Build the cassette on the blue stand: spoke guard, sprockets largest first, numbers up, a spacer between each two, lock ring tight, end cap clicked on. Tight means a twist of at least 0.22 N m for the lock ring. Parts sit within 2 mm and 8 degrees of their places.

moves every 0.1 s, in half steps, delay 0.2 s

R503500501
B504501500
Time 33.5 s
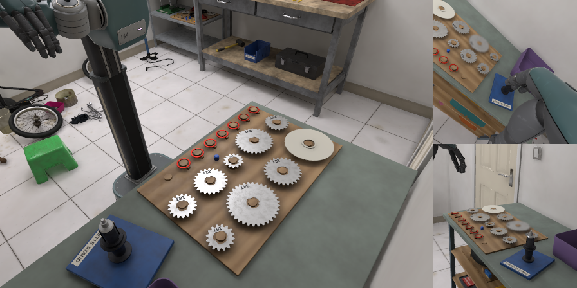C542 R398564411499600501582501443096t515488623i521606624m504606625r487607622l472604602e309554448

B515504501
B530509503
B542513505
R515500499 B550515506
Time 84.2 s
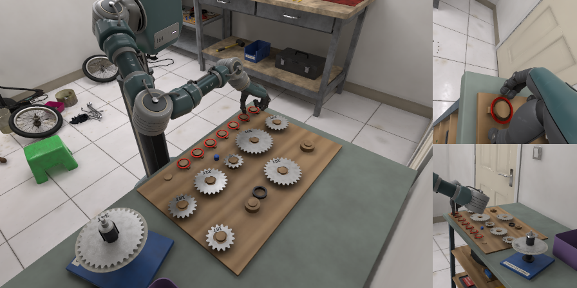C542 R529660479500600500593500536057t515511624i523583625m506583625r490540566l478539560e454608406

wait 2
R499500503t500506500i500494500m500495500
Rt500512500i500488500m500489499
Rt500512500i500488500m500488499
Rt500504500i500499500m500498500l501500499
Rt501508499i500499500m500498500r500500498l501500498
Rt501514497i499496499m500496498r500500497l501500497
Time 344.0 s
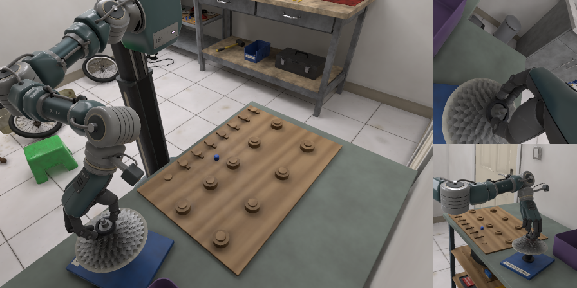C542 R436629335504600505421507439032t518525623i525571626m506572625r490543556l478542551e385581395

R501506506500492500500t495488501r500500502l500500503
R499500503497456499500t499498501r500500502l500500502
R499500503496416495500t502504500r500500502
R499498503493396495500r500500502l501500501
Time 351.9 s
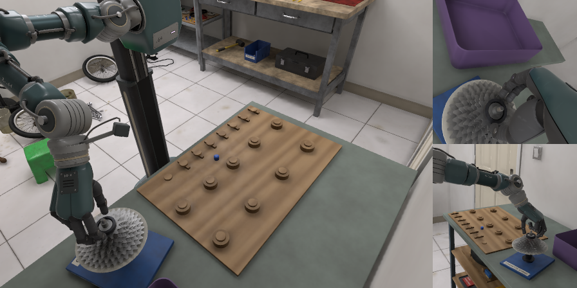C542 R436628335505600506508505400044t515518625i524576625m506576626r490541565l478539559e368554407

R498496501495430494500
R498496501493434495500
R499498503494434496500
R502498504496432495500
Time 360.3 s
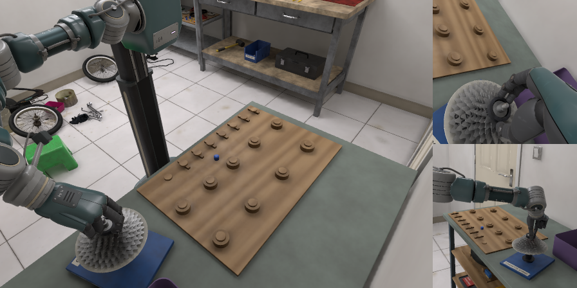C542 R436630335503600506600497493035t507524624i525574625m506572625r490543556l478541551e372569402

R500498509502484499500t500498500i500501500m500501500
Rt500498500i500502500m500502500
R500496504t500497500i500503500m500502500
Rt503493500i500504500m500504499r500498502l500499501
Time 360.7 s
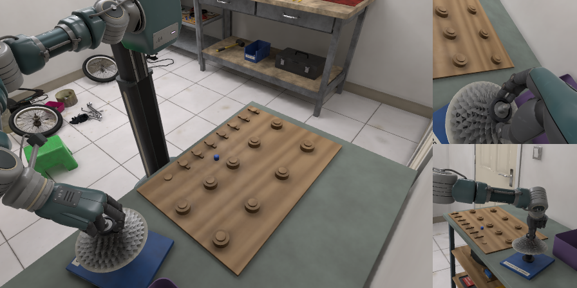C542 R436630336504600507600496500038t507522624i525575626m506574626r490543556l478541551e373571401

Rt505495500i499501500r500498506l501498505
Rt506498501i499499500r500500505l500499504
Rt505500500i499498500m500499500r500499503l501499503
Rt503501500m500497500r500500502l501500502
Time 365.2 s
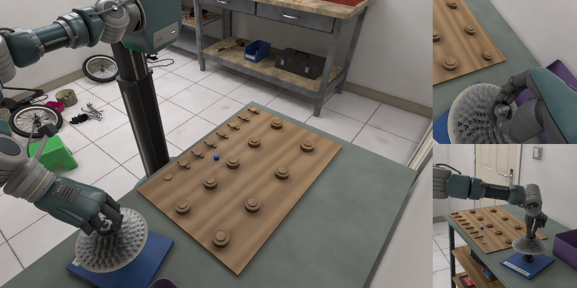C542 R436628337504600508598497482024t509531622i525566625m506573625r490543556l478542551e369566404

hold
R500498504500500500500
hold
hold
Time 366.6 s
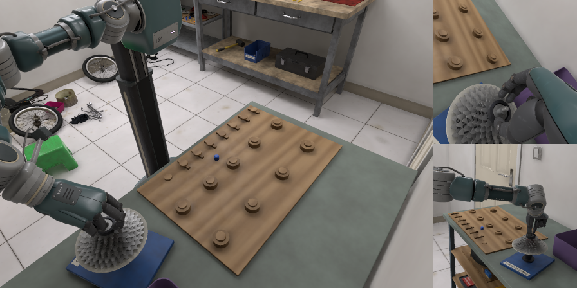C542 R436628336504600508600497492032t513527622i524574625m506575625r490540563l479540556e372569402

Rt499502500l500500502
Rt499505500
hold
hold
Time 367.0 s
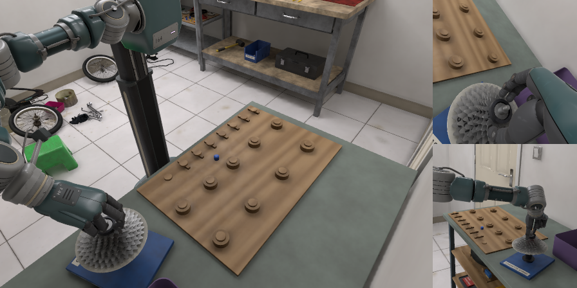C542 R436629336504600508600497492049t516513624i524576625m506577625r490540566l478540558e372569402

R503472510t500505500i500495500m500495500l501499501
R510448522
R530444550498496501500t500505500i500496500m500495500
R550462576498492501500t500501500i501500500m500499500
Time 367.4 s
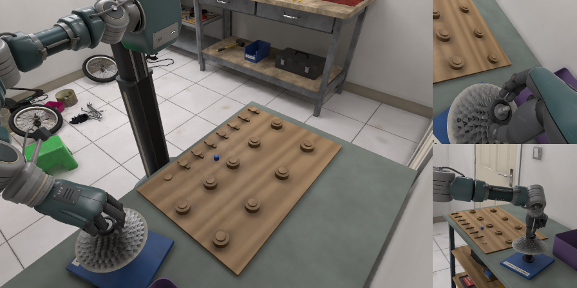C542 R437627337504600509600497492043t515518625i523575625m506576625r490540566l478539559e371568402

R564484591498490501500t500509498i500496499m500496499r500500498l500500499
R565504595498488501500t499502500i500498500m500499500r500500499l500501500
R567520594498486501500t500507499i499497500m500497500
R565530593496484502500t501514497i499493499m500493498r500500497l500500498
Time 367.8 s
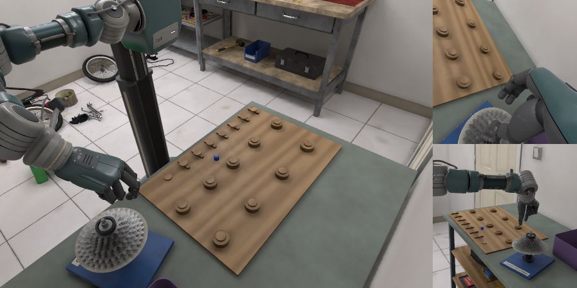C542 R446619350503600507600498497033t516523624i524571625m506571625r490540566l479539559e367563406

R564540591496484500500t500498500i500501500m500501500r500500501l500499500
R562546588497484499500m500503501
R561548586497484499500t499490502
R561550586496484502500
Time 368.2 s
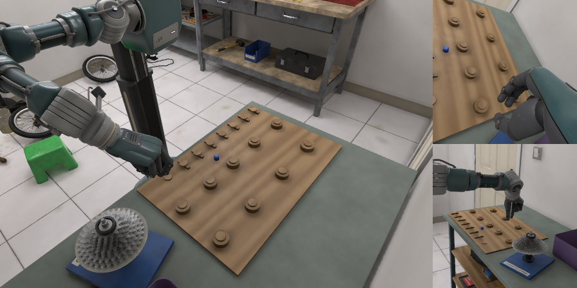C542 R458624366501600505600499506017t516534622i523565624m506565624r490540564l479539558e367563405

R560550589496484502500
R560550589497484499500
R559550587497484499500
R561550586496484500500
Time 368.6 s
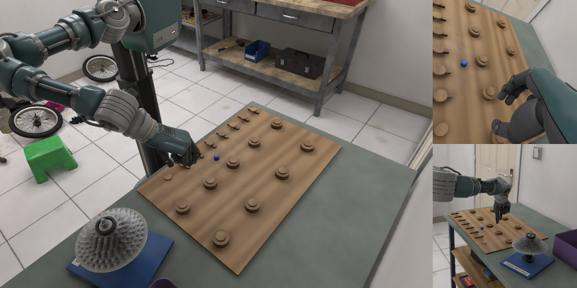C542 R471634384500600503598499518031t515524624i524570625m506570625r490540566l479539559e373570401

R561548586496486500500
R558548583498488501500
R547540571498490501500
R538530555e540534492
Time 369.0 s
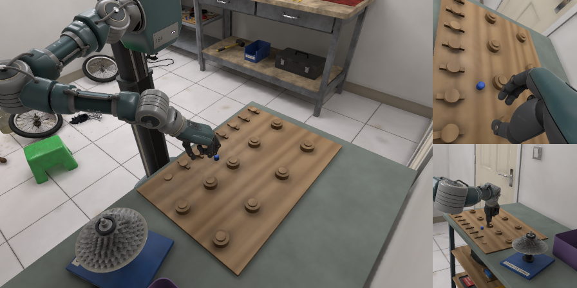C542 R483645402500600501596500529032t515523624i524570625m506570625r490540566l479539559e383582397

R519516531497496499500e522516496
R506504513
hold
hold
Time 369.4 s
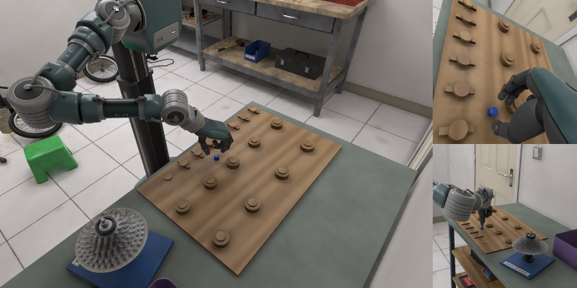C542 R493653415500600499593500536032t515523624i524570625m506570625r490540566l479539559e392591395

hold
hold
R500500500
hold
hold
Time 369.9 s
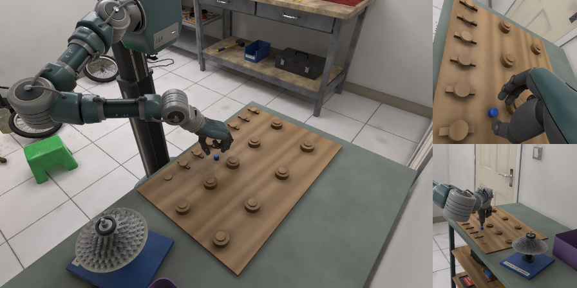C542 R493653415500600499593500536032t515523624i524570625m506570625r490540566l479539559e392591395

hold
R502516504502500499500
R503532505502502499500
R502536504
R501528502
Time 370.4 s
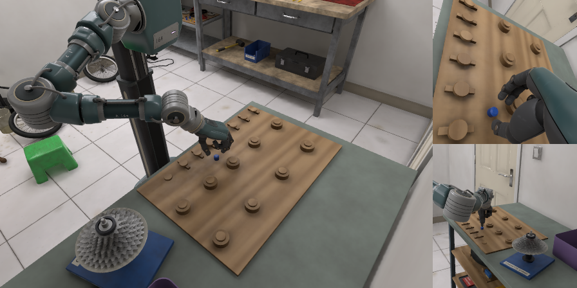C542 R493654415500600500593500536032t515523624i524570625m506570625r490540566l479539559e392591395

R499516503
hold
hold
Rt500506500i500496500m500494500
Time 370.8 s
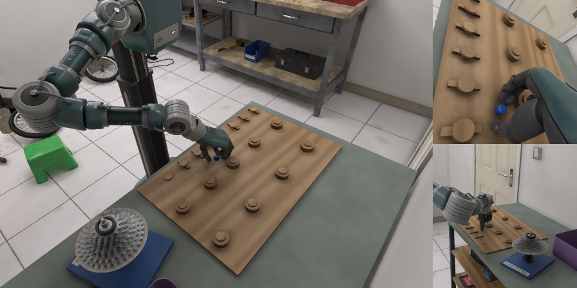C542 R493660415500600500594500535032t515523624i524570625m506570625r490540566l479539559e393594395

Rt501512500i500490500m500489500
Rt500513500i500489500m500488500
Rt500506500i500491501m500494500
Rt500505499i500496500m500496499
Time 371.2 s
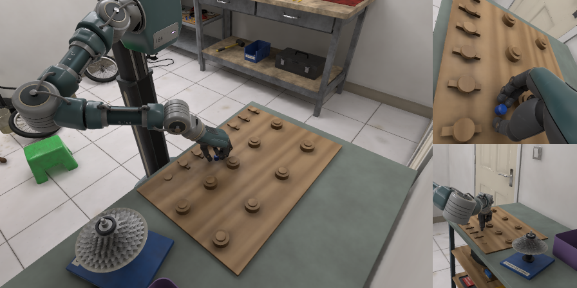C542 R493660415500600500594500535018t515530625i524563625m506562626r490540566l479539559e393594395

Ri500500499
Rt501510497i499498498m500495498r500500498l500501498
Rt502515495i499495498m499494497r500500497l501500497
Ri499494498m499493497r500500497l501501497
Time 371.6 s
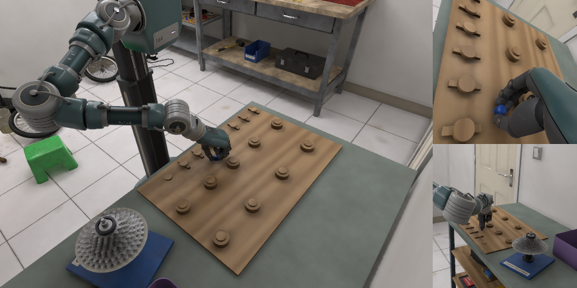C542 R493660415500600500594500535011t515533625i524559625m506558626r490540566l479539559e393594395

Rt501514496i499493498r500500497l501501497
Rt501513496m500493497r500500497
Rr500500497l500500498
Rr500500497l500500498
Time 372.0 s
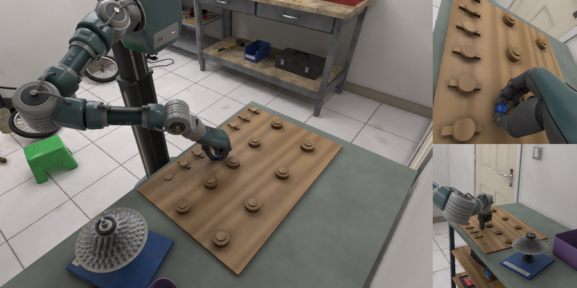C542 R493660415500600500594500535009t515535624i524559625m506558625r490540562l479540555e393594395

R498488501
R496466497r500501497l500501498
R484446481
R467438458
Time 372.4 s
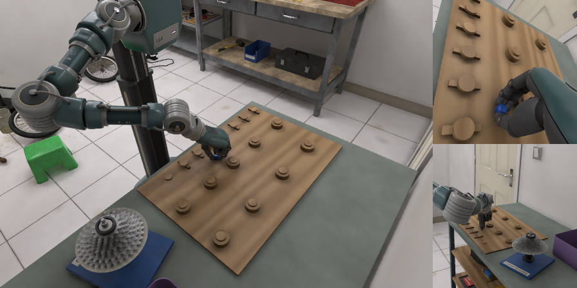C542 R493659415500600500594500535009t515535624i524559625m506558625r490540559l479540553e392593395

R451440439t500513496r500501499l500501499
R445444427
R443450423
R443452423r499501499
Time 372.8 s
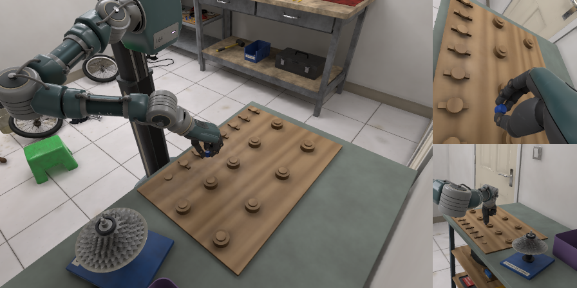C542 R486647405500600500594500535009t515535624i524559625m506558625r490542557l478541551e385585396

R443450423500498500500
R442450421
R442450421
R441452424
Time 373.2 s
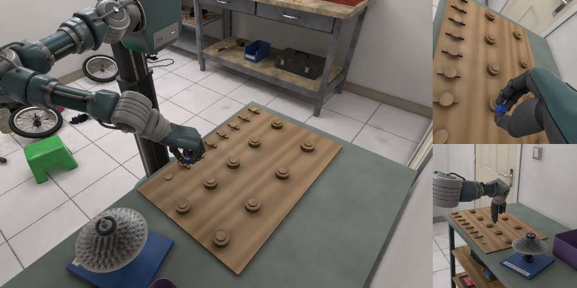C542 R474637388500600500593500536009t515535624i524559625m506558625r490542556l478542551e376574399

R441452424
R441452424
R443452423
R442454421
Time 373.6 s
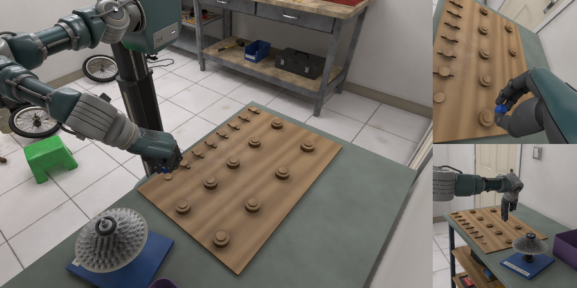C542 R463628373500600500593500536009t515535624i524559625m506558625r490542556l478542551e372568402

R440460420
R439464418
R439476418
R439492418
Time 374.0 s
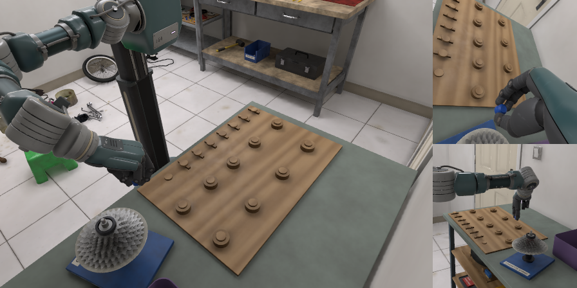C542 R449618353500600500593500535009t515535624i524559625m506558625r490542556l478542551e372569402

R450510433
R466528456
R482528480
hold
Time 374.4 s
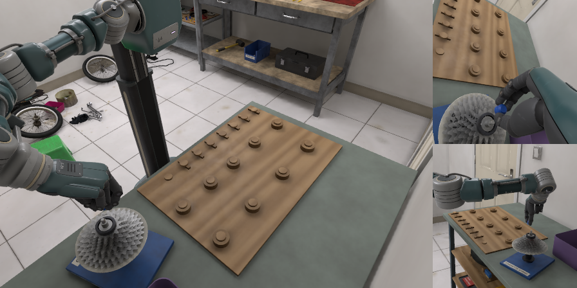C542 R438617337500600501594500535009t515535624i524559625m506558625r490542556l478542551e379575398

R499502503
hold
hold
R500500504
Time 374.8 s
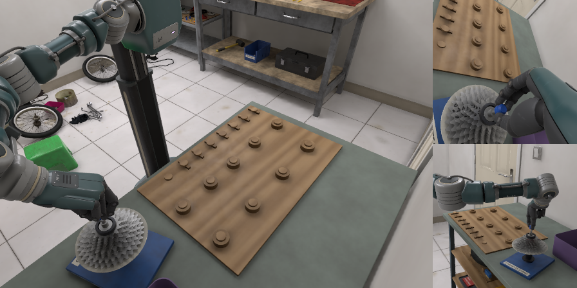C542 R436620335499600500593500536009t515535624i524559625m506558625r490542556l478542551e381577397

R500504504
R500508504
R502510504
R500510504
R500510504
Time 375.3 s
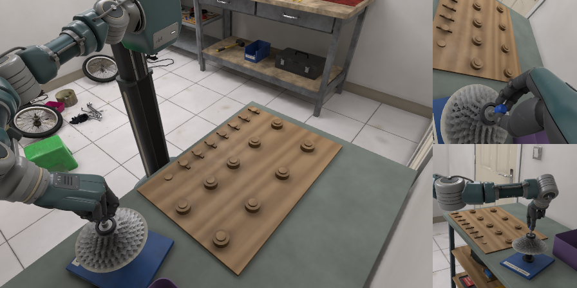C542 R436621335499600500594501535009t515535624i524559625m506558625r490542556l478542551e381577397

R499508503
R499510503
hold
R500502504
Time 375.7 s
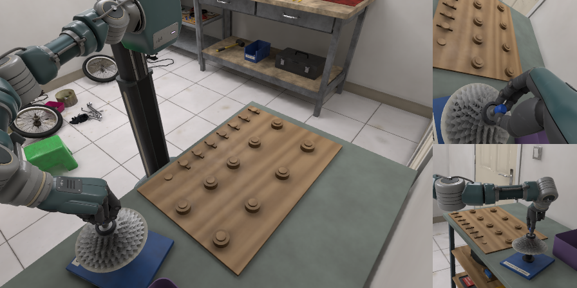C542 R437624335499600500593501536009t515535624i524559625m506558625r490542556l478542551e381577397

R500502504
hold
hold
R500500504500498500500t500507498i499497499m500496499
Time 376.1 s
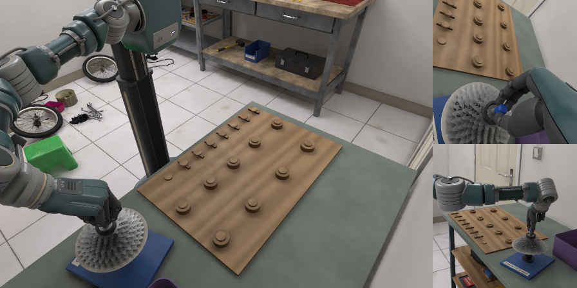C542 R437625335499600500594501535009t515535624i524559625m506558625r490542556l478542551e381577397

R500500504500494500500t501500500i500499500m500499500
R500498504500494500500t500499500i500501500m500501500
R497498504498494501500t500499500i500502500m500502500
R497496504t500499500i500503500m500503500
Rt500498500i500503500m500503500
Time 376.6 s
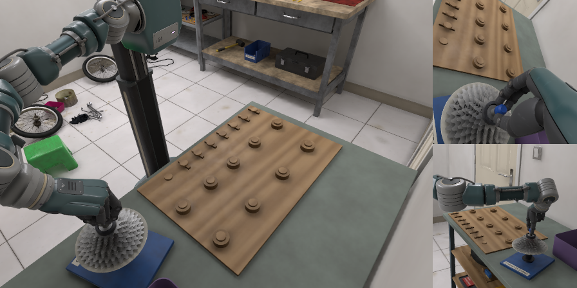C542 R437624335500600500592500538011t515533625i524559625m506558626r490542556l478542551e382578396

R500498504t500494500i500506500m500507500r500500503l501498502
Rr500499504l501498503
Ri500503500m500504500r501497504l500498505
Rr500499505l500499504
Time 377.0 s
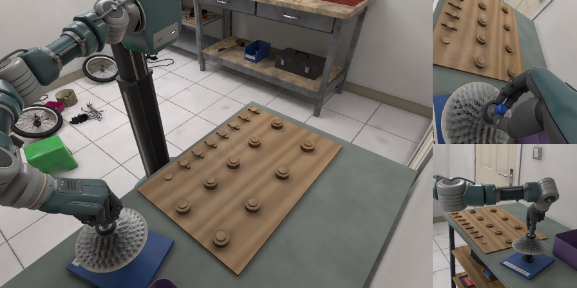C542 R437624335499600500592501540018t515530625i524564625m506563625r490542557l478541552e383578396

R499496507r500499505
Rr500500504l501500502
Rl501500502
Rr500500502
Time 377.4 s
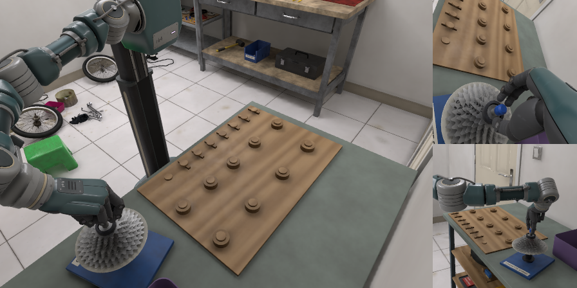C542 R437624335499600500592501540025t515527625i524567625m506567626r490540563l478539557e382578396

Rr500500501l500500502
hold
R500492504501500497500
R497478504504500494500
R497472504505502487500
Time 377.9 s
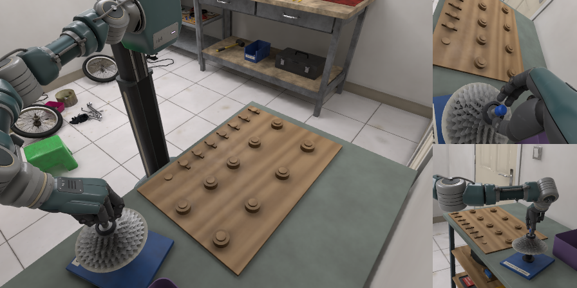C542 R437624336499600500592501540025t515527625i524567625m506567626r490540566l479539560e382578396

R495478503508502476500
R493486503512502470500e504502498
R492490502513502467500e507502497
R494490501511502468500e510508497
